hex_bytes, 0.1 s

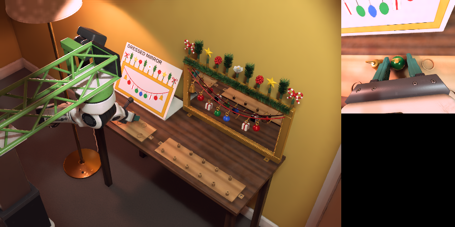R -206 1515 1586, 36 71 61, 86 0 -51, 46. Base. Camera 1545, 0 69 73, 100 0 0

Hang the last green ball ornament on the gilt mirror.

800800800800800800B40800800800
